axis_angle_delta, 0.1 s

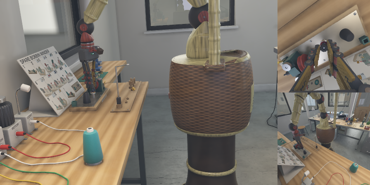R 569 114 94, 0 0 -100, 34 94 0, 19. Base. Camera -76 1525 471, 27 -92 -28, -96 -26 -7

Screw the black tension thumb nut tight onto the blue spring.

position: 0.1 0.0 -0.1; rotation: 0.00 0.00 -1.00 27.0; gripper: 1.2
base: 0.0 0.0 0.0
